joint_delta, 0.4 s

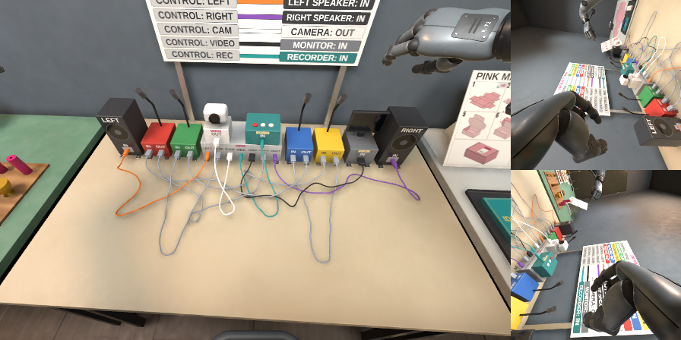R joints 15 61 18 131 78 -65 -40, 557 -279 400, 74 -4 -67, 30 91 28, 23, tips 17 19 123, 26 74 125, 6 44 75, -13 40 67. L joints 38 113 -57 77 8 61 39, 565 526 385, 75 -4 -66, -19 94 -27, 16, tips 17 -24 123, 26 -69 125, 6 -44 75, -13 -40 67. Torso joints 630. Base. Head 0 50. Camera 127 0 600, 64 0 -77, 0 -100 0

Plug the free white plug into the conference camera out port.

R500500500500500500500537t500474500i502525500m500500500r500500500 L500500500500500500500540t500529500i502471500r500500501 B500500500
